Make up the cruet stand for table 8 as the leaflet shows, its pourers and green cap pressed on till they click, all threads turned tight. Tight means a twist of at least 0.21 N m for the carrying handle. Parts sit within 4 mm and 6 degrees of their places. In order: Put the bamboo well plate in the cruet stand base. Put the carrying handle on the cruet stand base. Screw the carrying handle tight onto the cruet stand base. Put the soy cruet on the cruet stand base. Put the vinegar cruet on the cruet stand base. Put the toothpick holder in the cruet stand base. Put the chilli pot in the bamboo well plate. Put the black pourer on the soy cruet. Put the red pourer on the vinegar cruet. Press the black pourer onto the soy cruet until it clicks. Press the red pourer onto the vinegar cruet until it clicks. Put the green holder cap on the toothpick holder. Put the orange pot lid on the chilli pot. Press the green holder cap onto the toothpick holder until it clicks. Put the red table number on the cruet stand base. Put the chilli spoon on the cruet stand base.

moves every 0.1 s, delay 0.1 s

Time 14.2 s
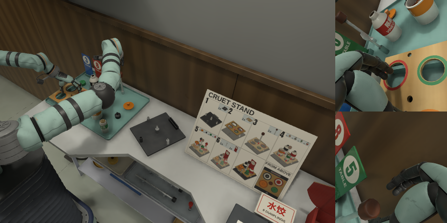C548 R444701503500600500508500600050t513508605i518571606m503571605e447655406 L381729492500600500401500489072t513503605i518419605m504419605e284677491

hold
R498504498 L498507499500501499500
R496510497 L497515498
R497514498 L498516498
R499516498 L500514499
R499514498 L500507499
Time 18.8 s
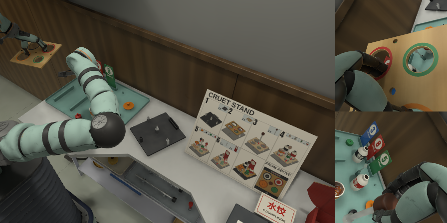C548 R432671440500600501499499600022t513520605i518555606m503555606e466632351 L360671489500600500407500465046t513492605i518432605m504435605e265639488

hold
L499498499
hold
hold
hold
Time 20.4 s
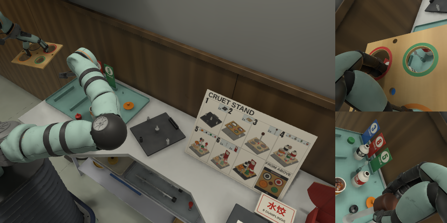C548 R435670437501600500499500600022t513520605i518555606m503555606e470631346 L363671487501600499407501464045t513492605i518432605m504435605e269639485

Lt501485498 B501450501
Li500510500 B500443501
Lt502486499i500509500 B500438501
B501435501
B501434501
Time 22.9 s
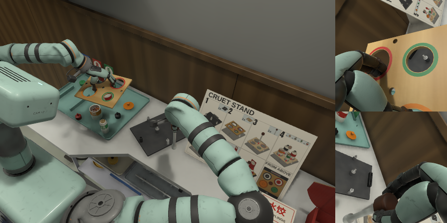C548 R510671389500600500498500600022t513520605i518555606m503555606e544631299 L443677437498600499404498471046t512492604i518432605m503435605e349643439

L538528496499512502500
L538528497499513502500t502485498i500510499
L537529497499513502500
L537529497499513503500
L538528498499513503500
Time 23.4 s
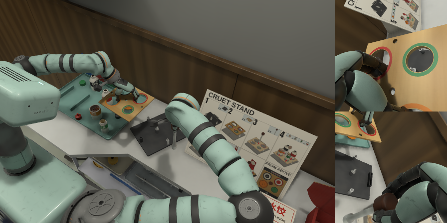C548 R510671389500600500498500600022t513520605i518555606m503555606e544631299 L464693436492600497400491495046t513492604i518432605m503435605e372656443

L538528498499513502500
L537529497499512502500t501486499
L536529497499512502500
L534529498499512502500i500509500m499500500
L524531498500509501500
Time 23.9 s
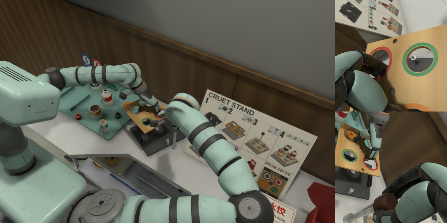C548 R510671389500600500498500600022t513520605i518555606m503555606e544631299 L485710435484599496403485520046t513492604i518432605m503435605e397666438

L513532498500505500500t502485499i500510500
L505528500t502484498i499512499m500501500
L500520500t502483498i499513499m500502500
L498510500t502482498
hold
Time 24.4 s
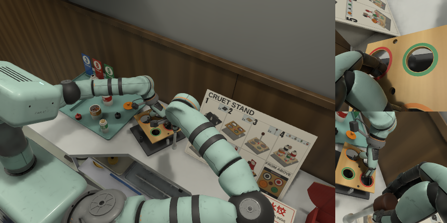C548 R510671388500600500498500600022t513520605i518555606m503555606e544631299 L493726435482598497406484529046t513492604i517431605m503434605e408675430

Lt501483498i500512499
Lt501484498
Li500511499m500501500
Lt501485498
hold
L498498500t501485499
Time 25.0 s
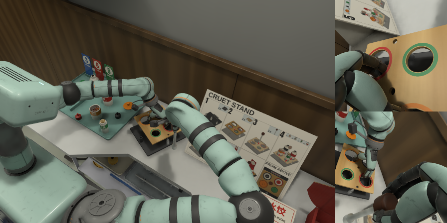C548 R510671388500600500498500600022t513520605i518555606m503555606e544631299 L493727435483598497405484528046t513492604i517432605m503435605e408675430

hold
hold
L497501499
L497504499
L497505499501500499500t502484498
Rm501491496 L498504499
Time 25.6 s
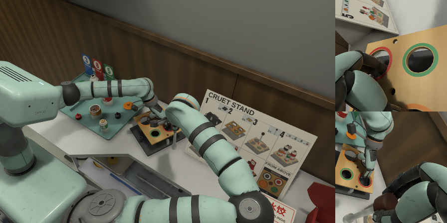C548 R510671388500600500498500600022t513520605i518555606m503555606e544631299 L492728435483598497405484528046t512492605i517432605m503435605e407676430

L498504499
L499504499
L499505500
L499507500
L498508499
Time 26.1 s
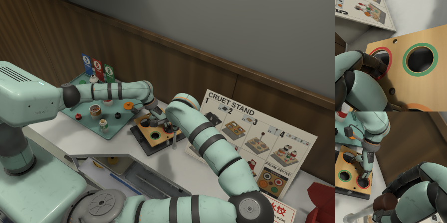C548 R510671388500600500498500600022t513520605i518555606m504555605e544631299 L492732435483599498405485528046t513492604i517432605m503435605e407678429

L498508499t501485499
hold
hold
hold
Lt502480498i500512499m500502500
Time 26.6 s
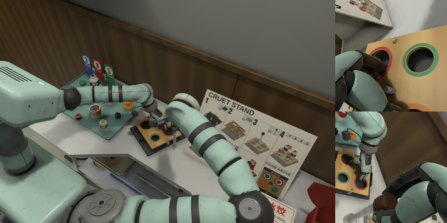C548 R510671388500600500498500600022t513520605i518555606m504555605e544631299 L492736435483599498405485528046t512492605i517432605m503435605e407680428

L499499499t501485498i500510499
Lt500495500i500503500m500501500
Lt500501500i500499500m500499500
Lt500501500i500499500m500498500
L498499500t500502500i500498500m500497500
Lt500502500i500498500m500497500
Lt500505500i500494500m500493500
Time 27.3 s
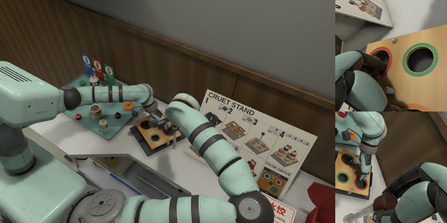C548 R510671388500600500498500600022t513520605i518555606m504555605e544631299 L492736435483599498405485528051t512494605i518430605m503433605e408680428

Lt500509500i500490500m500487500
Lt500506500
Li500496500
R498498500 L499496499
R497499504500496500500 L499487499
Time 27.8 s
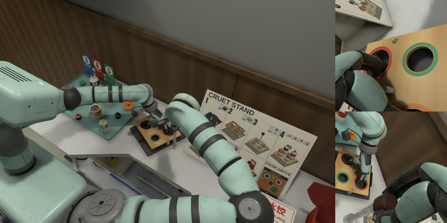C548 R510671388500600500498500600022t513520605i518555606m504555605e544631299 L492736435483599498405485528070t512502605i518420605m503420605e407680428

R495500509500492500500 L498476500500499500500
R493502515500488500500 L497466500500498500500
R491503518500485500500 L495462500500496499500
R490503520501484499500 L491473500500491498500
R490503520501483499500 L486487499501487498500
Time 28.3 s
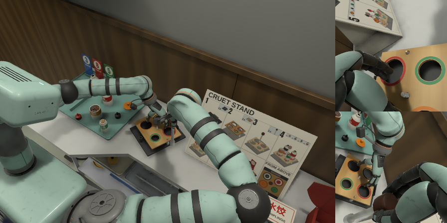C548 R508672395500600500480500598022t513520605i518555606m504555605e545634306 L492723435484599498404485525070t512502605i518420605m503419605e405674432

R490503520500483500500 L484496499502484498500
R490503520500483500500 L484501500502484497500
R491503520501483500500 L485503500501484497500
R491503520501483500500 L485502499501484497500
R491503520501484500500 L485501499502484497500
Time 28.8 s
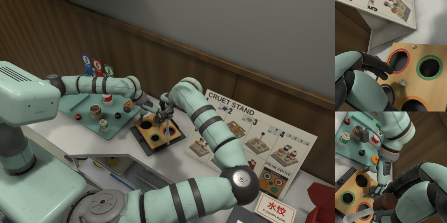C548 R503675406500600501449500586022t513520605i518555606m504555605e544641320 L484721435490599497401490496070t512502605i518420605m503419605e392673437

R491503520500484499500 L485501499502483497500
R491503519500483499500 L485502499502483497500
R491503520501483499500 L485502499502484497500
R492504520501484500500 L485502499501484497500
R492503520500484500500 L486502499501485497500
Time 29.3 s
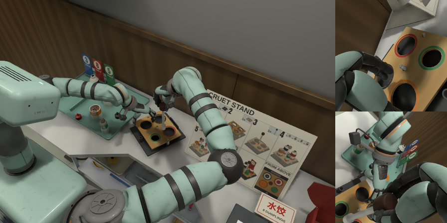C548 R499678418500600501424500566022t513520605i518555606m504555605e539646336 L477722435497600499406496465070t512502605i518420605m503419605e383675439

R491503519500483499500 L489501499501488498500e494502500
R491503519501483499500 L493500500501492499500
R491503520501483500500
R491505519501484500500 L498499499500499500500
R493514515501487499500
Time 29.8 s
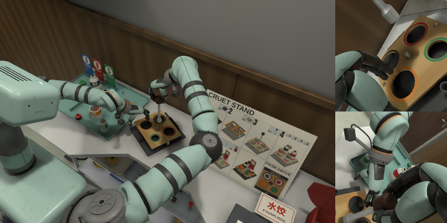C548 R494681431500600501406499535022t513520605i518555606m504555605e525650355 L472724435500600500415500448070t512502605i518420605m503419605e379677439

R495523509500491499500
R497525503
R499520500
R500511498
L500498498
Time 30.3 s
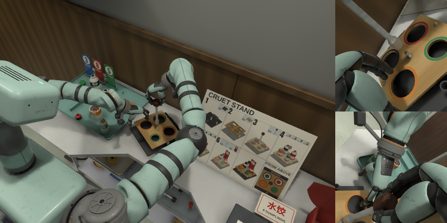C548 R492692435500600501403500524022t513520605i518555606m504555605e521656359 L472724436500600500415500447070t512502605i518420605m503419605e378677439

hold
hold
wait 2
L500499498
L501500498
hold
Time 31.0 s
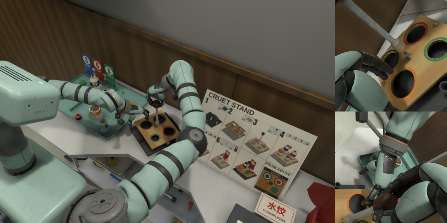C548 R492693435500600501403500524022t513520605i518555606m504555605e521656359 L472724435500600500415500447070t512502605i518420605m503419605e379677439

hold
hold
R498502501500499500500 Lt500495500i500507500m500505500
R498505502499499500500 Lt500489500i500513500m500511500
R498505501 Lt500489500i500513500m500512500
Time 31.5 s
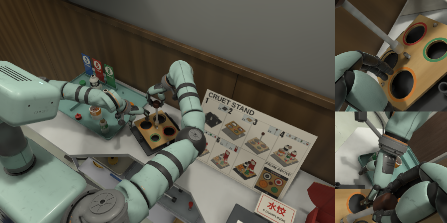C548 R492694435500600501403500524022t513520605i518555606m504555605e520657360 L472724435500600500415500447064t512499605i518424605m503422605e379677438

R498505499 Lt500489500i500512500m500512500
R500505498 Lt500490500i500505500m500505500
R500504498 Lt500496500i500504500m500505500
R500504498 Lt500497500m500504500
R499505499 Lt501500500i500501500m500501500
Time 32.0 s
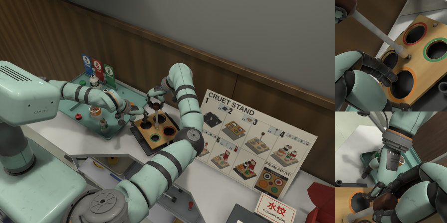C548 R491698435500600500403500523022t513520605i518555606m504555605e519658360 L472724435500600500415500447037t512486605i518437605m503436605e379677438

R499503499 Lt501493499i500505499m500503499
L499499499t500499500i500501500m500501500
L499504500t500492498i500504499m500504499
L499511500t500501500i500498501m500500501
L499514500m500499500
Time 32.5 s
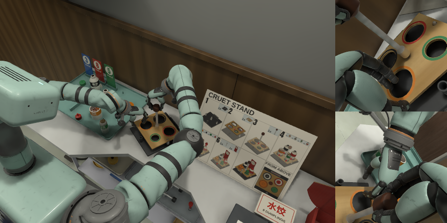C548 R491699435500600500403500523022t514520605i518555606m504554605e519660360 L472727435500600500415500447027t513480604i518441605m503440605e379678438

L499514500
L499513500501501500500
L500511499
L500505499500500500500
hold
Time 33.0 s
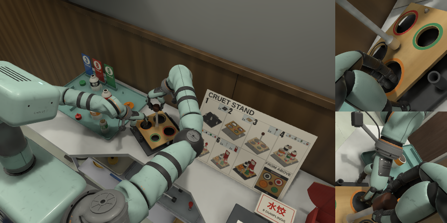C548 R491699435500600500403500523022t514520605i518555606m504554605e519659360 L472733435500600501415500448032t513483604i518438606m503438605e379682436

hold
L499499499t500494500i500507500m500505500
Lt500489500i500512500m500511500
Lt500488500i500512499m500512500
Lt500493500i500507499m500505500
Li500502500m500505500
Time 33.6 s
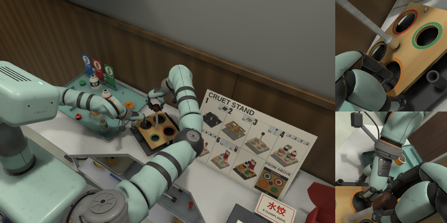C548 R491699435500600500403500523022t514520605i518555606m504554605e519659360 L472734435500600500415500448012t513473605i518449606m503448605e378682436

Lt500497499i500504499m500501499
Lt501490496i499508497m500503498
Lt501483493i499513495m500505497
R500498499500512499500t499521493i499488496m500493497 Lt502483493m500506497
R500498500500534499500e524497478 Li500513495
R500499500500550500500 Lm501506498
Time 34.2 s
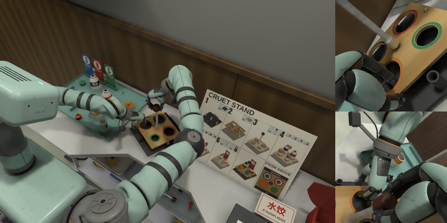C548 R492699435501600500405501530022t514520605i518555606m504554605e521660359 L472734435500600500415500448009t513471604i517450605m503449605e379682436

R501498500501554501500
R501498500501554501500 Lt501484494
R501499499501554500500
R501499499501554500500
R501498499501554501500
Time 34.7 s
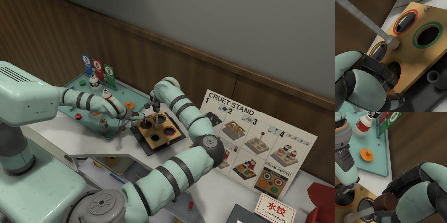C548 R492699436501600499473501596022t513520604i518555606m504555605e531650348 L472733435500600500415500448009t513471604i519450605m504450605e378682436

R501498499501554500500
R501498498500555500500
R501498498500555500500
R501498498500554500500e461482530
R501498497501554499500
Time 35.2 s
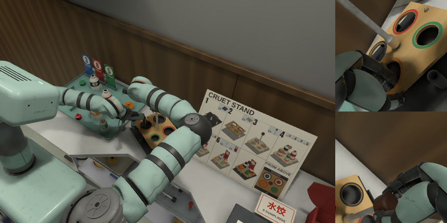C548 R492699436499600500569501573022t513520604i518555606m504555605e520639359 L472734436500600500415500448009t513471604i519450605m504450605e379682436

R501498497501554499500
R501498497500541500500
R500498497500519500500
Rt502521494i499487496m500491497
hold
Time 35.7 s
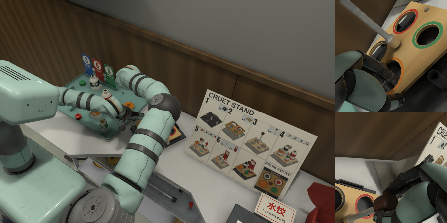C548 R492699436500600500600500503022t512520604i518555606m504555605e501634370 L472734436500600500415500448009t513471604i519450605m504450605e379682436

R500498497500500500500
hold
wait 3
L501498498
hold
hold
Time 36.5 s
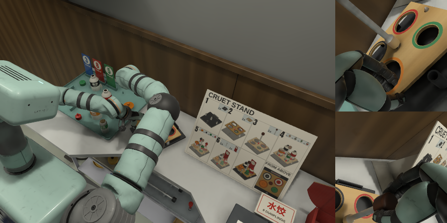C548 R492699436500600500600500502022t513520605i518555606m503555605e501634371 L472734436500600500415500448009t513471604i519450605m504450605e379682436

hold
Rt500511498i500493499m500496499 Lt502484494i498513495
Rt500501500i500499500m500499500 L500498498
Rt500499500i500501500m500501500
Rt500499500i500502500m500502500
Rt500498499i500502499m500502499
Rt500498500i500502500m500503500
Rt499493500i499509500m500508500 L500498499
Rt499496500i500507500
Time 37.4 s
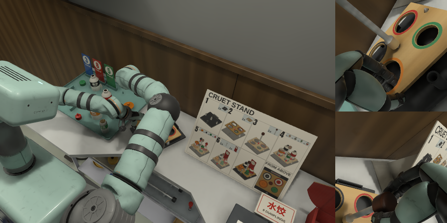C548 R492699435500600500600500502030t513516605i518559606m503558605e501634370 L472733435500600500415500448009t513471604i518451605m504450605e379682436

hold
hold
hold
hold
R500499498500489500500t500501500
R501499499500468500500
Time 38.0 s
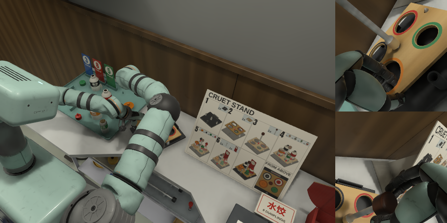C548 R492699435500600500600500505039t513513604i518565606m503565606e501634370 L472733435500600500415500448009t513471604i518451605m504450605e379682436

R501499499500455501500
R500498498500451501500
R500498499500450500500
R500499499501450500500
R499499499501449501500
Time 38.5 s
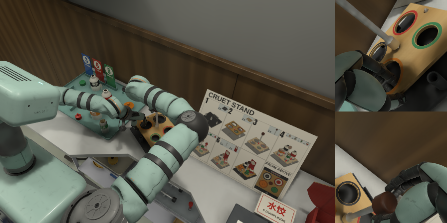C548 R492699436500600499562500579039t513514604i518565606m503565606e520639359 L472733435500600500415500448009t513471604i518451605m504450605e379682436

R499498499500449501500
R500498499500450500500
R500499499500450500500
R499499499500450501500
R499498500501450501500
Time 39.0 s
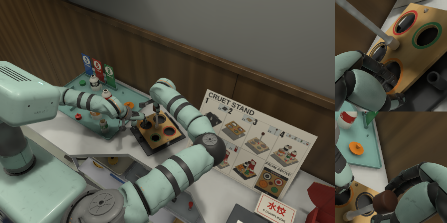C548 R492699435501600499462501592039t513514604i518565606m503565606e532651348 L472733435500600500415500448009t513471604i518451605m504450605e379682436

R499499499501450501500
R499499498500450500500
R498498498500450500500
R498498499500450500500
R498498498500461500500
